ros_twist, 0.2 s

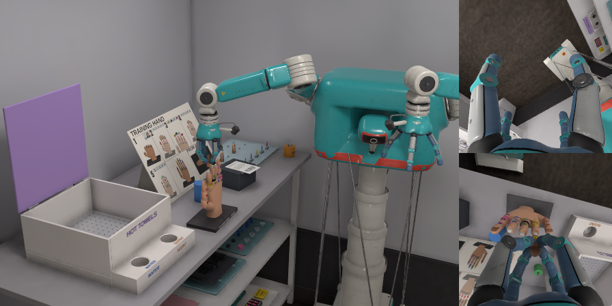R 418 -479 229, 1 0 -100, 79 -61 0, 10, tips 0 -12 122, 11 0 123, 0 12 122, -12 0 123. L 489 147 349, 0 0 -100, 0 -100 0, 126, tips 0 73 123, 73 0 123, 0 -73 123, -73 0 123. Base. Camera 2021 205 921, -87 -33 -36, -36 93 0

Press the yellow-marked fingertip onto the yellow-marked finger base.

right_twist: {linear: {x: 0.000, y: -0.007, z: -0.018}, angular: {x: 0.00, y: 0.01, z: 0.12}}
right_gripper: {position: 0.000}
right_thumb: {thumb_x: 0.000, thumb_y: 0.000, thumb_z: 0.000}
right_index: {index_x: 0.000, index_y: 0.000, index_z: 0.000}
right_middle: {middle_x: 0.000, middle_y: 0.000, middle_z: 0.000}
right_ring: {ring_x: 0.000, ring_y: 0.000, ring_z: 0.000}
left_twist: {linear: {x: 0.000, y: 0.000, z: 0.000}, angular: {x: 0.00, y: 0.00, z: 0.00}}
left_gripper: {position: 0.126}
left_thumb: {thumb_x: 0.000, thumb_y: 0.000, thumb_z: 0.000}
left_index: {index_x: 0.000, index_y: 0.000, index_z: 0.000}
left_middle: {middle_x: 0.000, middle_y: 0.000, middle_z: 0.000}
left_ring: {ring_x: 0.000, ring_y: 0.000, ring_z: 0.000}
cmd_vel: {linear: {x: 0.000, y: 0.000}, angular: {z: 0.00}}
